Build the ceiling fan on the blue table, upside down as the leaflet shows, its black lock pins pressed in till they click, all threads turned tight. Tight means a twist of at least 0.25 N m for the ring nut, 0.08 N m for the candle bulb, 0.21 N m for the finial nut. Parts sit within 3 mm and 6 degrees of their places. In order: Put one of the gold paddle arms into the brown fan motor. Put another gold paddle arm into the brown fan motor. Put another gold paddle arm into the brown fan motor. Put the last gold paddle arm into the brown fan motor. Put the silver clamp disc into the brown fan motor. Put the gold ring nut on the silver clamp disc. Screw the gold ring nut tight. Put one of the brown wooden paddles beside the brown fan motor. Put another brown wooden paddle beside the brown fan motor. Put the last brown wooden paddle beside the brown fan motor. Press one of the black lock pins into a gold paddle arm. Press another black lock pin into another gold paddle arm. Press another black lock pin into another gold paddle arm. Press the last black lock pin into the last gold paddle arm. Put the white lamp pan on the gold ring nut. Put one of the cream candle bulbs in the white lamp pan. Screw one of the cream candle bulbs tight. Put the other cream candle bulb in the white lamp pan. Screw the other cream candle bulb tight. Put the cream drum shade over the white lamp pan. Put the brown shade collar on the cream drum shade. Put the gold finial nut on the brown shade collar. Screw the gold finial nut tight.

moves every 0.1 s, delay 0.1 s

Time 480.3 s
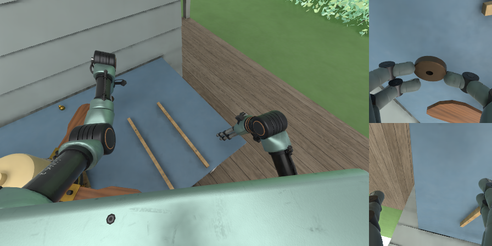C561 R555646330485587547429523433126t500425646i512574647m488574647e589625233 L404641371467594499528509405031t500525630i512473631m488481629e432601293

L483443512506527489500t500491496i500511496m500503498
L478442509508529491500t500490496i500512496m500503499
L476443505509529493500t500489495i500513495m500503499
L476445500510529496500t500490495
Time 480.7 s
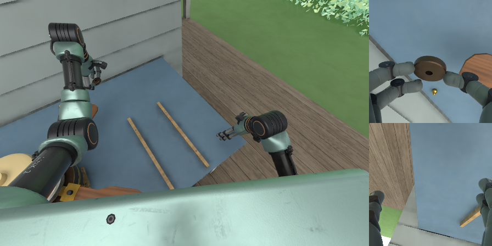C561 R555646330485587547429523433126t500425646i512574647m488574647e590625233 L396617376484597521488519403029t500524630i512473631m488484628e419596293

L477444497511529498500i500512496m500501500
L477443493512528500500t500491495i500511496m500499500
L478443489512528502500t500492496i500511497
L480444483513528503500t500493497i500510497m500498501
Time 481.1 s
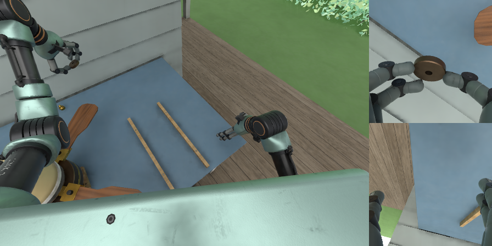C561 R555646330485587547429523433126t500425646i512574647m488574647e590625233 L386593374498591541449534421029t500524630i512473631m488484628e402589289

L482445478513527505500
L485448472512527507500t500494497
L489450466511528509500i500511496
L495459461510528513500
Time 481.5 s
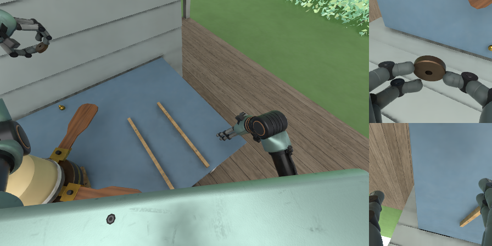C561 R555646330485587547429523433126t500425646i512574647m488574647e590625233 L380570363509583556419538455030t500524630i512473631m488483629e385581279

L501468458509528518500
L507485463506525522500
L511499471504521523500
L512507481502515520500t500495497i500510497m500499500
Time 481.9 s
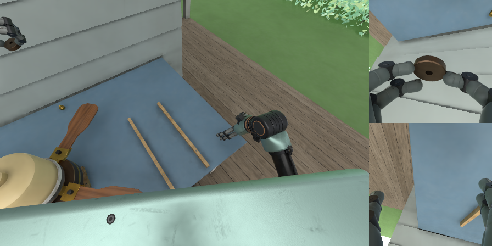C560 R555646330485587547429523433126t500425646i512574647m488574647e590625234 L382562348505579561401512492030t500524630i512473631m488483629e373577262

L510507488501509514500i500509497m500498500
L506504494501505507500t500496498m500498501
Lt500497499i500508498m500498501
hold
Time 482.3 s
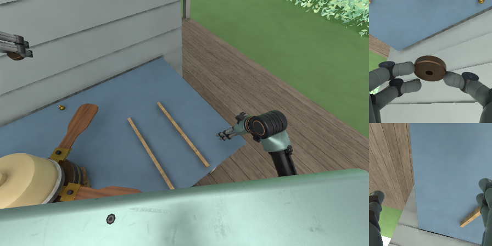C561 R555646330485587547429523433126t500425646i512574647m488574647e590625234 L384564345500578562400499502031t500525630i512473631m488481629e370576256

Lt500495498
B499500501
B493497509
B482493525
